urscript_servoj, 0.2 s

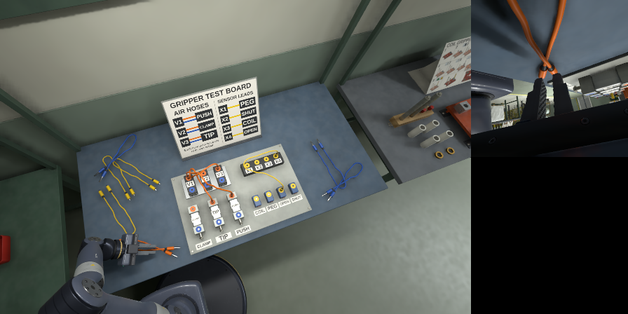R joints -30 36 106 -30 79 -26, 332 31 52, -23 -69 -68, 95 -31 -1, 12. Torso joints 438. Base. Camera 210 -249 1086, 35 -16 -92, -34 -94 3
servoj([-0.5191, 0.6196, 1.8523, -0.5218, 1.3717, -0.4497])
rq_move(227)
set_torso([0.438])
set_base([0.000, 0.000, 0.0000])

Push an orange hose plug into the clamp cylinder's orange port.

servoj([-0.5176, 0.6304, 1.8868, -0.5493, 1.3144, -0.4450])
rq_move(228)
